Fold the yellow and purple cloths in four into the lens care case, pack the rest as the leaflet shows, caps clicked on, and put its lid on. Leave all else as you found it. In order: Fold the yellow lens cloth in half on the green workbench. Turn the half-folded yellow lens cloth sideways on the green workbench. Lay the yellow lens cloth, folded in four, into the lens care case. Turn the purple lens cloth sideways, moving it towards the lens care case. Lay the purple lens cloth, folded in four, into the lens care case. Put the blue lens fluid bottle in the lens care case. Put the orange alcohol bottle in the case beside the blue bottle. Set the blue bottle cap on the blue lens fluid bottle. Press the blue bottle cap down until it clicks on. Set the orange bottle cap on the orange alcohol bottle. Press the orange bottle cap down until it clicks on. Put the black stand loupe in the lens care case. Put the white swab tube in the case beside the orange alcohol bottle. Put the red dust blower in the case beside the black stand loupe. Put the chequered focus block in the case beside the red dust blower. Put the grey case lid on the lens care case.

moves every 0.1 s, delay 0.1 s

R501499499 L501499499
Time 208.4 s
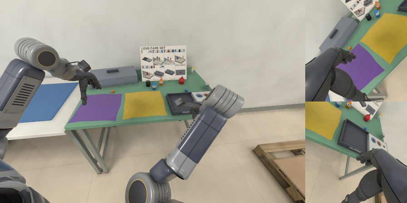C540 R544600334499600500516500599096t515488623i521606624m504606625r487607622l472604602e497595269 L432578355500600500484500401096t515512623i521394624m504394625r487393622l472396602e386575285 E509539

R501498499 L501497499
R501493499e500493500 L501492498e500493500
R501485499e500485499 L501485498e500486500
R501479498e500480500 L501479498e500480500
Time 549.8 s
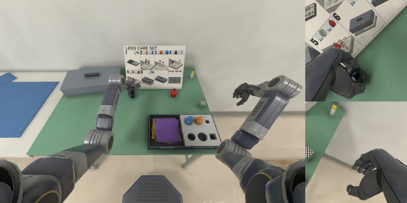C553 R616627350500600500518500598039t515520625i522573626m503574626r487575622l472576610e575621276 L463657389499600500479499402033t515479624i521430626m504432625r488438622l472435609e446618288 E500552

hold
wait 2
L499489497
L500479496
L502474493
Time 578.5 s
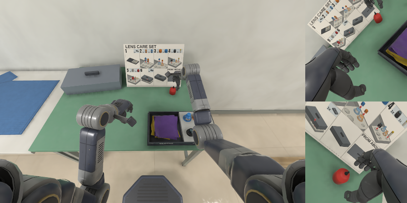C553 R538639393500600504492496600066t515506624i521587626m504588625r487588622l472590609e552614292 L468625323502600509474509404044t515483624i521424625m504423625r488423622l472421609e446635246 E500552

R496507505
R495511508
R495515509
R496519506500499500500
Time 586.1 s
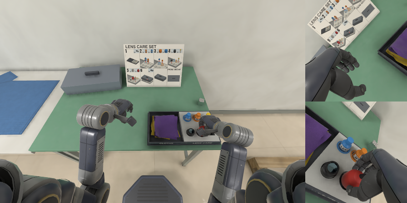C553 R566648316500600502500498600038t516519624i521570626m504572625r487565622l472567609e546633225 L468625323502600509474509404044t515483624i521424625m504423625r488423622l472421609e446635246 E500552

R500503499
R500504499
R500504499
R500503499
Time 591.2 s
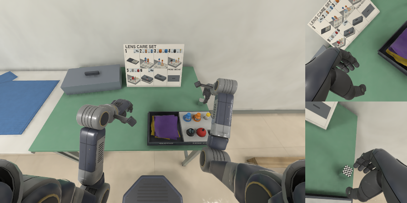C553 R580640367500600501530499596050t515515624i521580626m504579625r487580622l473582610e559626275 L468625323502600509474509404044t515483624i521424625m504423625r488423622l472421609e446635246 E500552

R502526514
R500525504
R500522499
R500518498
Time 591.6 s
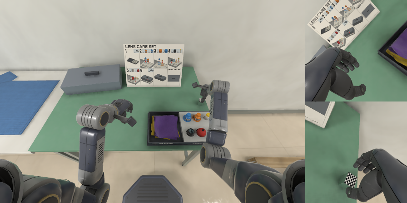C553 R581650372500600501530499596050t515515624i521580626m504579625r487580622l473582610e559626275 L468625323502600509474509404044t515483624i521424625m504423625r488423622l472421609e446635246 E500552

R500510498
hold
hold
R499499499
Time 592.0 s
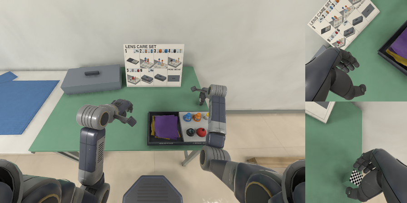C553 R581656372500600501530499595050t515515624i521580626m504579625r487580622l473582610e559627273 L468625323502600509474509404044t515483624i521424625m504423625r488423622l472421609e446635246 E500552

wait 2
Rt500505500i500495500m500495500r500495500l500497500
hold
Ri500494500m500495500r500495500
Rt500504500i500494500m500495500r500494500l500497500
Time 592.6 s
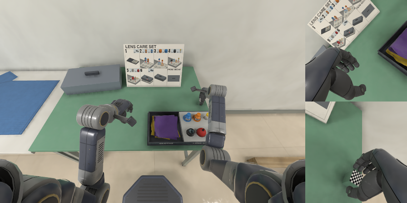C553 R581656372500600501530499595042t515519624i521575626m504575625r487576622l473580610e559627273 L468625323502600509474509404044t515483624i521424625m504423625r488423622l472421609e446635246 E500552

Rt500504500i500494500m500495500r500494500
Rt500504500i500494500m500495500r500494500l500497500
Rt500504500i500493500m500495500r500494500l500497500
Rt500504500i500493500m500495500r500494500
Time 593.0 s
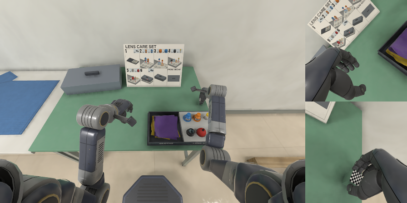C553 R581656372500600501530499595032t515522624i521569626m504570625r487570622l473577610e559627273 L468625323502600509474509404044t515483624i521424625m504423625r488423622l472421609e446635246 E500552

Rt500499500i500499500m500495500r500494500l500497500
Rt500503500i500496499m500499500r500494500l500493500
Rt501510498i500494498m500499499l500488500
Rt501516497i500492498m500499499
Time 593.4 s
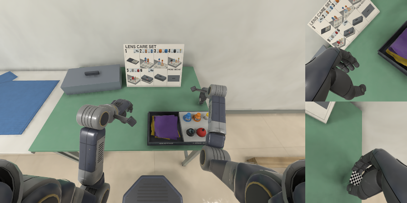C553 R581655372500600501530499595030t515521625i521566626m504566626r487563622l473573610e559627273 L468625323502600509474509404044t515483624i521424625m504423625r488423622l472421609e446635246 E500552

Rt501517496i500491498m500497499
Ri500490497m500495498r500499500l500497499
hold
Ri499489497
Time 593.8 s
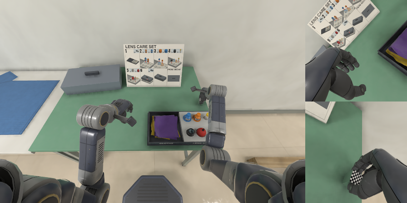C553 R581656372500600501530499595027t515524624i521566626m504567626r487560622l473563609e559627273 L468625323502600509474509404044t515483624i521424625m504423625r488423622l472421609e446635246 E500552

hold
R500494499
R500486498
R500477498
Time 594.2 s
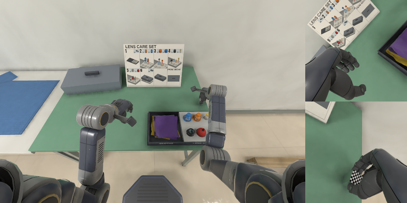C553 R581654372500600501530499596027t515524624i521566626m504567625r487560622l472562609e559626273 L468625323502600509474509404044t515483624i521424625m504423625r488423622l472421609e446635246 E500552

R500471496
R500468489501499500500e506498503
R500468480501495500500
R501472471500493500500
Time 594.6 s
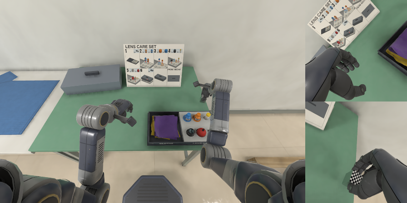C553 R581642369500600502528498596027t515524624i521566626m504567625r487560622l472562609e561626274 L468625323502600509474509404044t515483624i521424625m504423625r488423622l472421609e446635246 E500552

R502477464500492500500
R501485461500492500500
R500494461499493500500
R500499460499494500500
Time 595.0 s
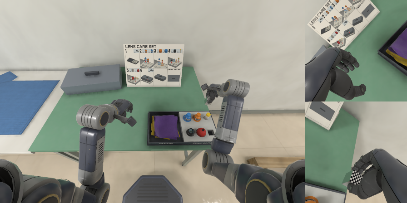C553 R581633353500600503517497599027t515524624i521566626m504567625r487560622l472562609e560630266 L468625323502600509474509404044t515483624i521424625m504423625r488423622l472421609e446635246 E500552

R500500458499494500500
R500500458499493500500
R500500459500493500500
R499502459500495500500
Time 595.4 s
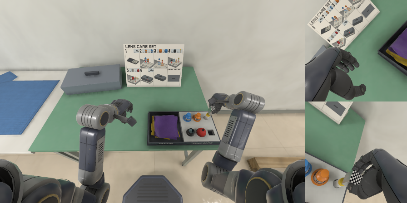C553 R581633338501600502508498600027t515524624i521566626m504567625r487560622l472562609e558633257 L468625323502600509474509404044t515483624i521424625m504423625r488423622l472421609e446635246 E500552

R498506459499497500500
R497513464
R496519473
R497522483
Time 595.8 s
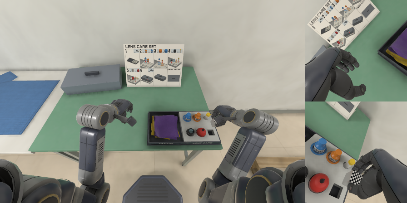C553 R581637321501600502503498600027t515524624i521566626m504567625r487560622l472562609e552635243 L468625323502600509474509404044t515483624i521424625m504423625r488423622l472421609e446635246 E500552

R498521492
R499515497
hold
hold
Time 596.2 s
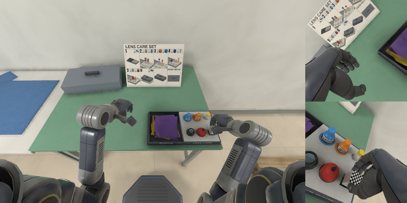C553 R580646316500600502503498600027t515524624i521566626m504567625r487560622l472562609e547635234 L468625323502600509474509404044t515483624i521424625m504423625r488423622l472421609e446635246 E500552

hold
R500500499500499500500
hold
R500501499
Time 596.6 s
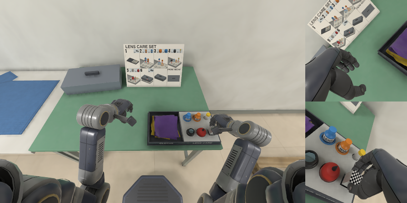C553 R580646316500600502502498600027t515524624i521566626m504567625r487560622l472562609e547635233 L468625323502600509474509404044t515483624i521424625m504423625r488423622l472421609e446635246 E500552

R500501499500499501500
R499501499
R500501499t503515496m500496499
R500501499
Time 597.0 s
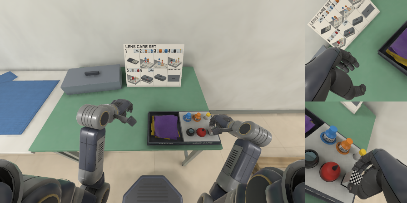C553 R580647316499600501501499600027t515524624i521566626m504567625r487560622l472562609e547635234 L468625323502600509474509404044t515483624i521424625m504423625r488423622l472421609e446635246 E500552

R500501499500499500500
hold
R500499499500500500500
hold
Rt500515496
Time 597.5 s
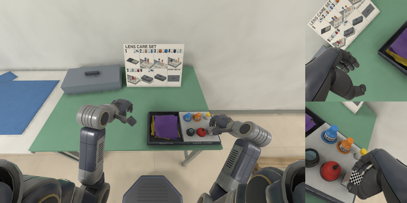C553 R580647316499600501500499600027t516524624i521566626m504567625r487560622l472562609e547635234 L468625323502600509474509404044t515483624i521424625m504423625r488423622l472421609e446635246 E500552

hold
hold
R499500499501498500500
hold
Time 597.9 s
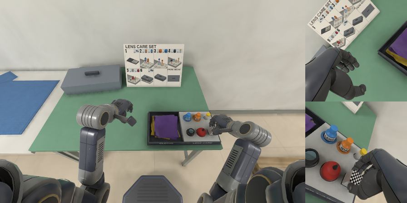C553 R580647316499600502499498600027t515524624i521566626m504567626r487560622l472562609e547635233 L468625323502600509474509404044t515483624i521424625m504423625r488423622l472421609e446635246 E500552

R500500499501498499500
hold
hold
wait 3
R499501499
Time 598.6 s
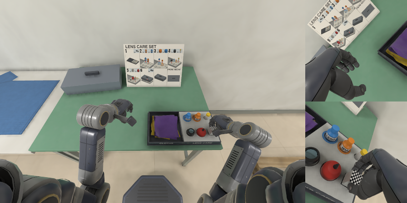C553 R580648316500600503497497600027t515524624i521566626m504567626r487560622l472562609e547634233 L468625323502600509474509404044t515483624i521424625m504423625r488423622l472421609e446635246 E500552

R499502499
R500502499
R500502499
R500502499
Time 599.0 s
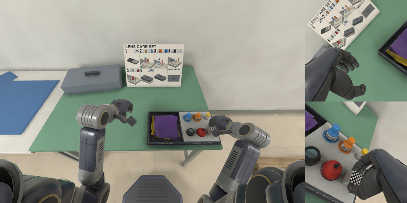C553 R580649316500600503497497600027t515524624i521566626m504567626r487560622l472562609e546634233 L468625323502600509474509404044t515483624i521424625m504423625r488423622l472421609e446635246 E500552

R500502499
R499502499
R499502499
R500502499
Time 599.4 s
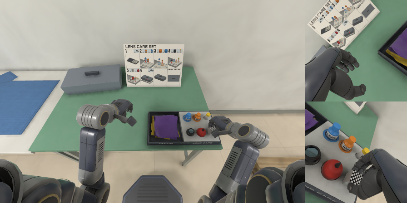C553 R580650316500600503497497600027t515524624i521566626m504567626r487560622l472562609e546634232 L468625323502600509474509404044t515483624i521424625m504423625r488423622l472421609e446635246 E500552

R500502499
R500502499
R499503499
R499503499
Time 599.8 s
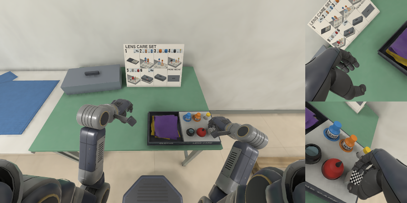C553 R580652316500600503497497600027t515524624i521566626m504567626r487560622l472562609e546634231 L468625323502600509474509404044t515483624i521424625m504423625r488423622l472421609e446635246 E500552

R500502499
R500502499
R500502499
R500501499
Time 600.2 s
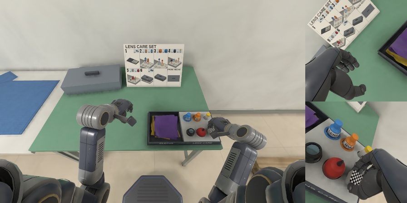C553 R580653316500600502497498600027t515524624i521566626m504567626r487560622l472562609e545634230 L468625323502600509474509404044t515483624i521424625m504423625r488423622l472421609e446635246 E500552

R500501499
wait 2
Rt501511498i500492498
Rt500504499i500497499m500499499
Rt500499500i500501500m500501500r500501500l500501500
Rt500498500i500502500m500502500r500503500l500502500
Rt500497500i500503500m500503500r500504500l500504500
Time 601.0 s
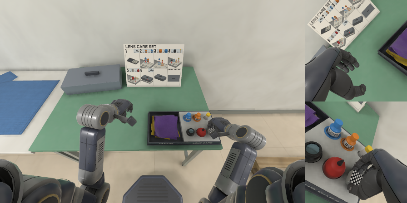C553 R580654316500600503497497600029t515523624i521567626m504568625r487560622l472562609e545634230 L468625323502600509474509404044t515483624i521424625m504423625r488423622l472421609e446635246 E500552

Rt500496500i500504500m500505500r500505500l500505500
Rt500492500i500511500m500509500r500515500l499515500
Rt500495500i500509499l500513500
Ri500506499l500510500
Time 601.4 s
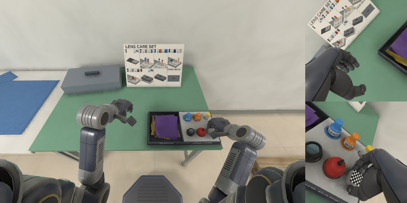C553 R580654316500600503497497600039t515519624i521573626m504573625r487567622l472569609e545634230 L468625323502600509474509404044t515483624i521424625m504423625r488423622l472421609e446635246 E500552

Ri500501500r500505499l501505500
hold
Rr500501500
hold
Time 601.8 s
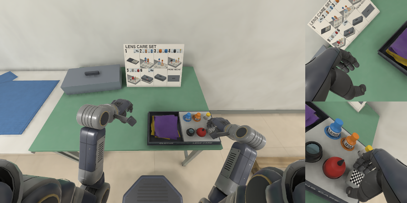C553 R580654316500600503497497600048t515516624i521578626m504578626r487579622l473580609e545634230 L468625323502600509474509404044t515483624i521424625m504423625r488423622l472421609e446635246 E500552

hold
R499490499 L495500505500498500500
R499479499 L489500513499496500500
R500472500 L484499520499495500500
R500471500 L481499525499494500500
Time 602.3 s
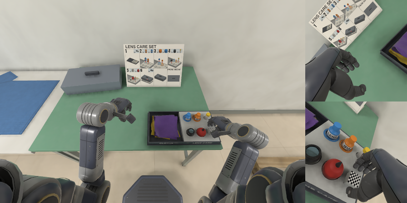C553 R580649316500600503497497600048t515516624i521578626m504578626r487578622l473580609e546634232 L466625326502600508477508403044t515483624i521424625m504423625r488423622l472421609e446634249 E500552

R500475499501497501500 L478499530499494500500
R500481499503494501500 L476499532499494501500
R500486500504493500500 L476498532500494501500
R499489500504492500500 L477497533500494500500
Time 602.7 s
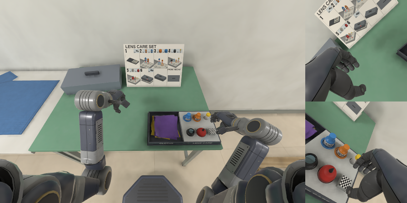C553 R580639316499600505493495600047t515516624i521578626m504578626r487578622l473580609e550635239 L457625339501600506486506401044t515483624i521424625m504423625r488423622l472421609e446632260 E500552

R499490501503492501500 L477497533500494500500
R499492502503493501500 L477498533500494500500
R499493502504493501500 L476498533500494500500
R498493501504492501500 L477498532500494500500
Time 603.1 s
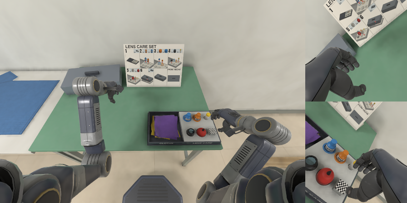C553 R579634317498599511480489597047t515516624i521578626m504578626r487578622l473580609e552635243 L445624357501600505496505400044t515483624i521424625m504423625r488423622l472421609e444627274 E500552

R498492501504491501500 L476498532500494500500
R499492501504491502500 L475499532500494501500
R499493500504490502500 L474499531501494501500
R498493501505490502500 L475499530501494500500
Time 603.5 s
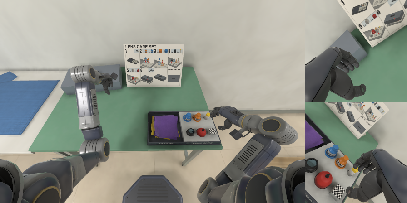C553 R579631318494598516467482593047t515516624i521578626m504578626r487578622l473580609e554635246 L434624372500600504505504400044t515483624i521424625m504423625r488423622l472421609e442620285 E500552

R498493501504490502500 L476499529500495500500
R498494501504491502500 L478499526500495500500
R499496501503493501500 L483500520500496500500
R499497500502495501500 L487500514500497500500
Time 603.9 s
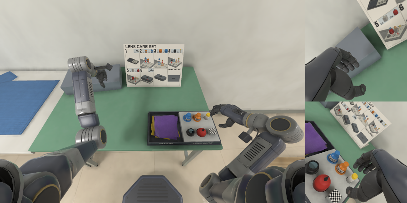C553 R578628319489597521456476586047t515516624i521578626m504578626r487578622l473580609e556634249 L425624383500600503512503401044t515483624i521424625m504423625r488423622l472421609e439614291 E500552

L493499507
L498498501
L500499498501500501500
hold
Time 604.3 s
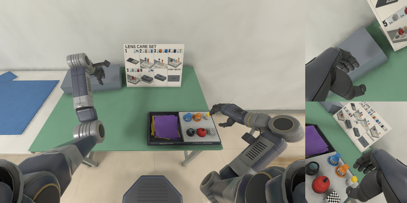C553 R577627320487597522452474584047t515516624i521578626m504578626r487578622l473580609e557634250 L421624387500600503515503401044t515483624i521424625m504423625r488423622l472421609e438611294 E500552

hold
hold
R500500499
R500501499 L501499499
hold
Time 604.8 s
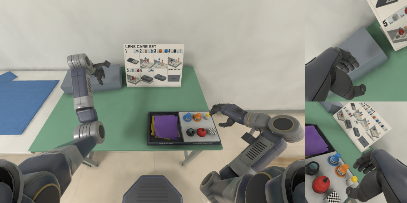C553 R577628320487597522452474584047t515516624i521578626m504578626r487578622l473580609e557634249 L422624387499600503515504401044t515483624i521424625m504423625r488423622l472421609e438612294 E500552

hold
hold
B502503500
B509511500
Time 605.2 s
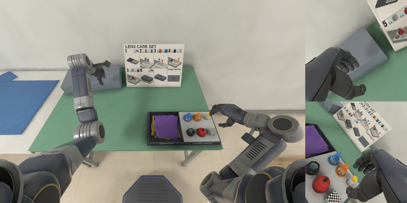C553 R577628320487597522452474584047t515516624i521578626m504578626r487578622l473580609e556634250 L422624387499600503515504401044t515483624i521424625m504423625r488423622l472421609e438612294 E500552

R498499500 B518523500
L496503502 B526534501
R494499503 B531541501
B534545501
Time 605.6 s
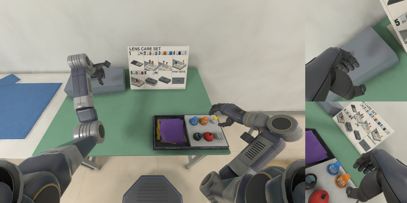C553 R576628321487597522452474584047t515516624i521578626m504578626r487578622l473580609e557634249 L421624388499600504515504401044t515483624i521424625m504423625r488423622l472421609e439612293 E500552

B534544501
B530539501
B523530500
B515520500
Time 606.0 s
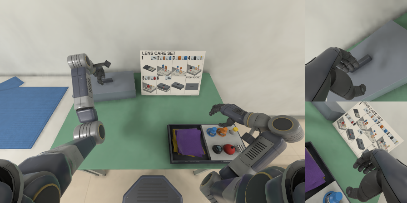C553 R578628319487597522452475584047t515516624i521578626m504578626r487578622l473580609e560634247 L422624387500600503515503401044t515483624i521424625m504423625r488423622l472421609e441612291 E500552

B506508500
hold
hold
hold
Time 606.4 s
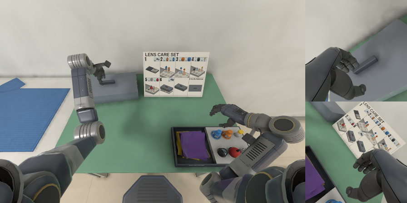C553 R577628319487597522452474584047t515516624i521578626m504578626r487578622l473580609e556634250 L422623387499600504514504401044t515483624i521424625m504423625r488423622l472421609e438612294 E500552

hold
hold
hold
hold
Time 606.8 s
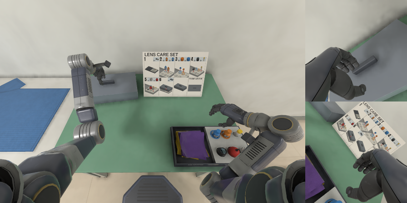C553 R577628320487597522452474584047t515516624i521578626m504578626r487578622l473580609e557634249 L422624387499600503515503401044t515483624i521424625m504423625r488423622l472421609e438612293 E500552

hold
hold
L500501505r500501500l500501500
L499502512t500495500i500502500m500501500r500502500l500502500
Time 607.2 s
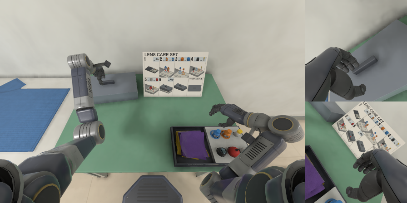C553 R577628320487597522452474584047t515516624i521578626m504578626r487578622l473580609e557634250 L422624387499600503515504401044t515483624i521424625m504423625r488423622l472421609e438612294 E500552

L498504517t500498500m500502500
L498507519t500496500i500503500m500501500r500503500l500503500
L499510518t500499500m500503500
L499511516t500496500i500502500m500501500r500503500l500503500
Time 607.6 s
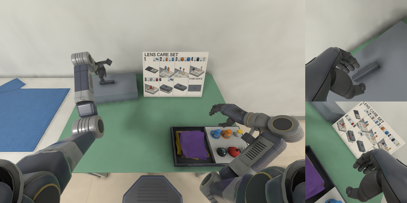C553 R577628320487597522452474584047t515516624i521578626m504578626r487578622l473580609e557634249 L421627395499600503515503401039t515479624i521426625m504425625r488425622l472423609e437608297 E500552

L499513512t500499500i500502500m500503500
L499515507t500497500i500502500m501500500r500502500l501502500
L499517504t500493499i500505500m500502500
L499518502t500499500i500501500m500500501r500502500l500502500
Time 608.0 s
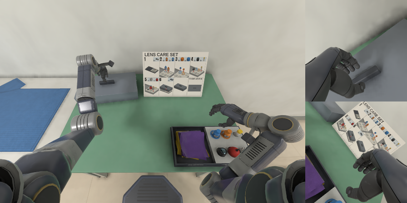C553 R577628320487597522452474584047t515516624i521578626m504578626r487578622l473580609e557634249 L421634401499600503515503401032t515476624i521430625m504427625r488428622l473426609e437605299 E500552

L500516500t500496499i500503499m500502500
L500512499t500503500i500499500m500502500l500501500
L500506498
Lt500503501
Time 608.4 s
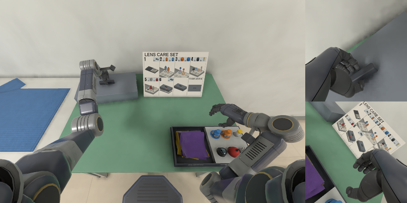C553 R577628320487597522452474584047t515516624i521578626m504578626r487578622l473580609e557634249 L421640401499600503515503401029t515474624i521431625m504429625r488430622l472428609e437606299 E500552

L500499499m500501500
hold
Lt500496500i500504500m500504500r500505500l500504500
Lt500494500i500505500m500505500r500506500l500505500
Li500505500m500505500r500506500l500505500
Lt500495500i500505500m500505500r500506500l500505500
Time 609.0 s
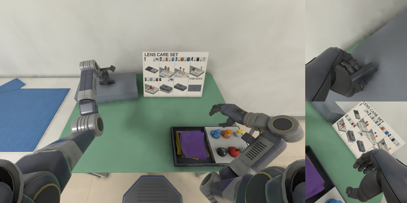C553 R577628320487597522452474584047t515516624i521578626m504578626r487578622l473580609e557634249 L421640401499600503515503401026t515474624i521433625m504433625r488433622l472431609e437606298 E500552

Lt500496500i500505500m500505500r500506500l500505500
Lt500496500i500505500m500505500r500506500l500505500
Lt499500500i500505500m500505500l500505500
Lt500498500i500501500m500501500r500502499l500506500
